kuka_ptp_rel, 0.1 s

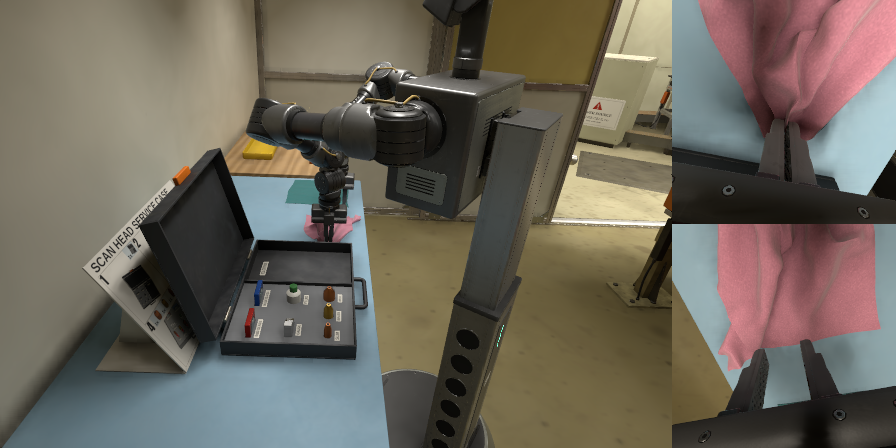R joints 92 11 -123 100 -58 -3 55, 475 -114 62, -1 0 -100, 85 53 -1, 33. L joints 86 0 -123 105 -58 -12 139, 392 46 21, 0 0 -100, -80 -60 0, 3. Torso joints 850. Base. Camera -294 965 697, 51 -72 -47, -80 -60 3

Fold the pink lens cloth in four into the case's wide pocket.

R: PTP_REL {A1 -1.29, A2 -0.33, A3 -0.66, A4 -1.44, A5 0.87, A6 -0.46, A7 -0.59}
L: PTP_REL {A1 0.08, A2 -0.01, A3 0.04, A4 0.16, A5 -0.06, A6 -0.02, A7 0.15}
L: GRIP(4.6)
